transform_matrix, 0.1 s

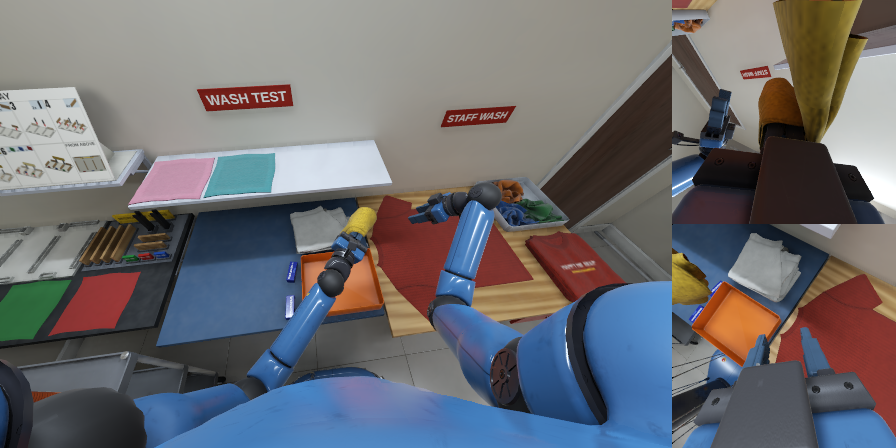R 579 -343 1166, 44 43 -79, 70 -71 0, 46. L 548 -139 1174, 85 -53 2, 47 77 43, 7. Base. Head -6 52. Camera 105 -8 1761, 61 -7 -79, -11 -99 0
right matrix: 0.562 0.699 0.442 0.579 0.550 -0.715 0.431 -0.343 0.618 0.001 -0.787 1.166; gripper: 0.046
left matrix: 0.247 0.470 0.847 0.548 0.358 0.768 -0.531 -0.139 -0.900 0.435 0.021 1.174; gripper: 0.007
base: 0.000 0.000 0.000
head: -0.106 0.906

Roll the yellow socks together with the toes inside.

left matrix: 0.304 0.419 0.855 0.548 0.475 0.712 -0.518 -0.137 -0.826 0.564 0.018 1.164; gripper: 0.000
head: -0.105 0.908
